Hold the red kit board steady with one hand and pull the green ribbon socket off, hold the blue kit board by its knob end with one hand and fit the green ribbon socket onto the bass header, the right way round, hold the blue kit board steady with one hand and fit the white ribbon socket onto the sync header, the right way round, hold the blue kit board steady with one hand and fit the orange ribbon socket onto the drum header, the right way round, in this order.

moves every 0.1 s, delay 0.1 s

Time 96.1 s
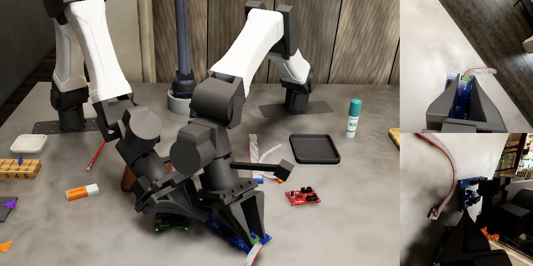C531 R503633391557556440554419476000 L520628377523588458427487433027

R500484494497501500500 L503480513498499506500
R499478495498501502500 L508480527498498511500
R498474500498500507500 L513481541497498517500
R498475506498499512500 L517482550497498520497
R497479511498497516500 L522484555497498520500
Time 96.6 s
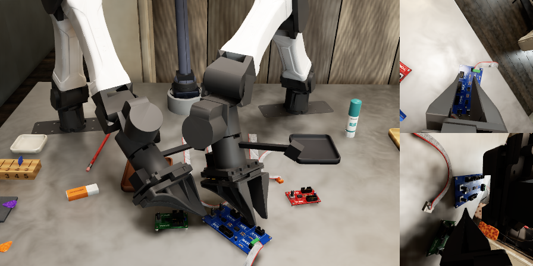C531 R502628391553559439558422475000 L523622386513589456430477432027

R498484513498496519510 L526487556498497518500
R497487513497495520507 L528491556499497515500
R497489513497494521505 L528493556499497512500
R496494513498493522500 L532496556500496506500
R496499512499493522506 L536498554500495501500
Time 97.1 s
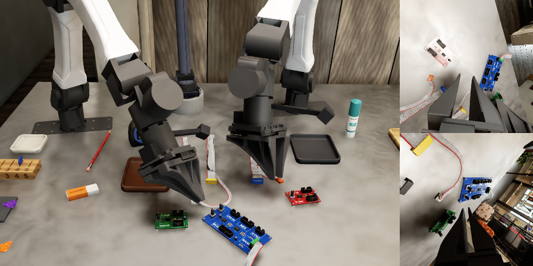C531 R500626397538572441580442481008 L534617410495589454439461431024

R497499511498493521500 L536501549501495496500
R497500510498492521505 L535502545501495492500
R497502511498492521500 L531503536501495491500
R496504512499492522503 L525502527501496492500
R496505512498491522500 L516502516
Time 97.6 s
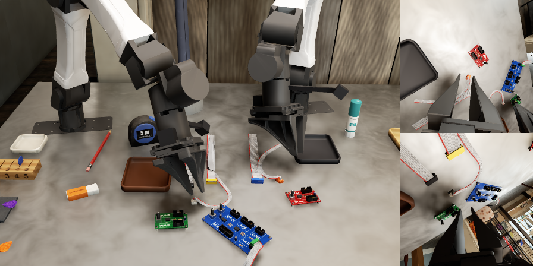C531 R498625402521579442595469491022 L547617429505589455441466426024

R497504511498491521500 L508501508500499497500
R498503510498491520500
R498503509498492519500 L503500503
R499503507498493515500
R499503506499495511500
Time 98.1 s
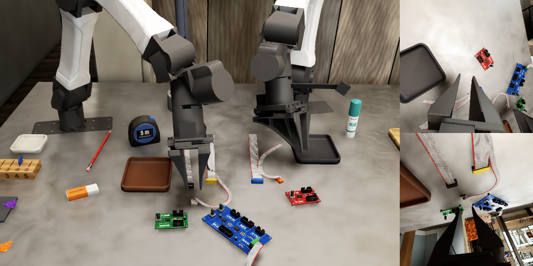C531 R496626406505581441600497504022 L549617431508589456441468426024

R500503503499497507500
hold
hold
R501500500500499502500
hold
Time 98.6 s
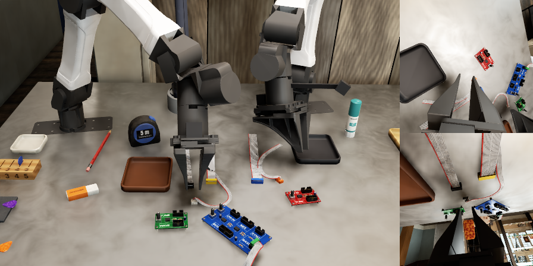C531 R496627407501580441600504507022 L549617431508589456441468426024

hold
R499511500501499501500
R497519500502498500500
R498523500
R497523500502498500500
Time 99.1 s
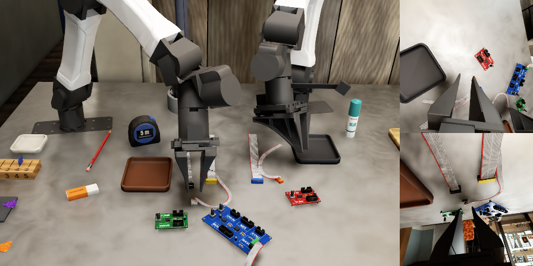C531 R496629407502581441600503508022 L549617431508589456441468426024

R497520499
R497517500
R497512500
hold
hold
R497509500501500501478
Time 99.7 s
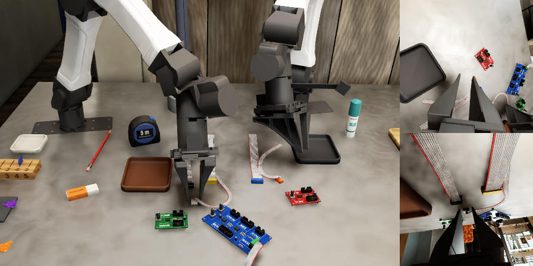C531 R496634407504581441600502509022 L549617431508589456441468426024

hold
hold
R493512502
hold
hold
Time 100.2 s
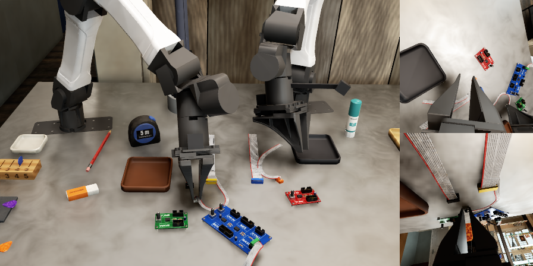C531 R497633406505580440600500509011 L549617431508589456441468426024

R500492503502498501500
R506476503501495500500
R510472502503490501500
R515473499504484501500
R520475499505480501500
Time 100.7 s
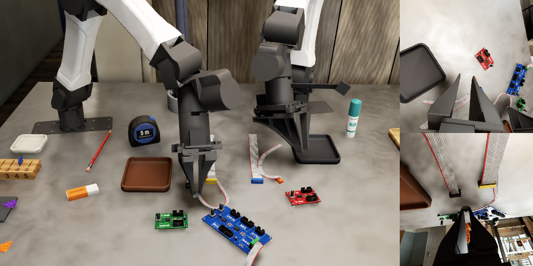C531 R497629408506583444599503516011 L549617431508589456441468426024

R522478499505477501500
R523485500506477502500
R524494502507476504500
R526501504507476505500
R528505505506476506500
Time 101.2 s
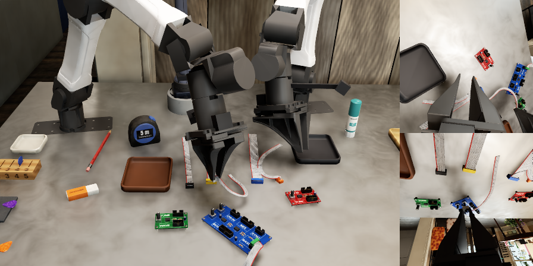C531 R507621408521587455588503547011 L549617431508589456441468426024

R532509507505476506500
R535513509505476506500
R532519510505478505500
R525523510504480505500
R510522506503487503500
